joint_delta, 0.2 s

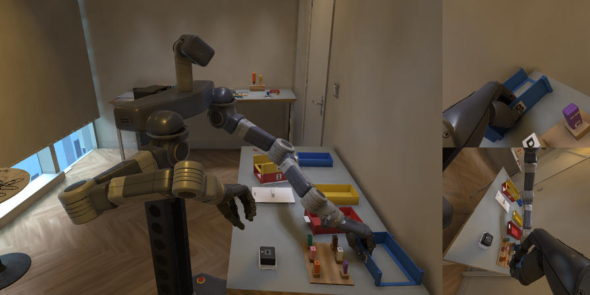R joints 101 83 -75 108 130 -80 -91, 362 -313 1094, 42 13 -90, -4 99 13, 7, tips 8 25 123, 18 30 116, 4 64 126, -12 47 122, -28 48 109. L joints -6 63 -81 45 9 -52 88, 691 -57 869, 31 -10 -95, -94 -15 -29, 0, tips 17 -43 123, 21 -56 126, 3 -51 125, -12 -47 121, -28 -50 110. Torso joints 609. Base. Camera 603 -951 1570, -39 85 -36, 91 40 -4

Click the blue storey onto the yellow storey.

R500500500500500500500497t501502499i500497499m500500500l500500500 L497504503502503494497500t507455466i498530483m502515491r501505497l500500500 B500500500
